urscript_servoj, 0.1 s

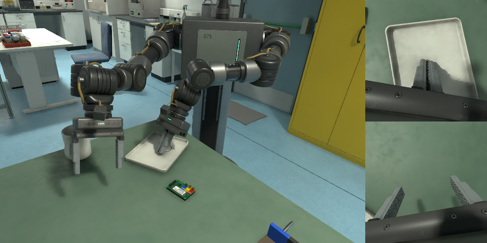R joints 72 12 8 40 -60 -84 8, 792 -341 107, 44 5 -90, 55 -80 23, 91. L joints 84 -17 -88 61 -62 -23 -64, 582 -212 21, 38 -37 -85, -69 -72 0, 3. Torso joints 620. Camera 1261 -120 496, -88 -3 -47, -5 100 3
servoj([1.2495, 0.2142, 0.1471, 0.6931, -1.0436, -1.4700, 0.1472]) # right
rq_move(44) # right
servoj([1.4600, -0.2907, -1.5311, 1.0582, -1.0785, -0.4064, -1.1251]) # left
rq_move(248) # left
set_torso([0.620])

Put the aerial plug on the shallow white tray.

servoj([1.4610, -0.2867, -1.5292, 1.0665, -1.0823, -0.4083, -1.1205]) # left
rq_move(255) # left
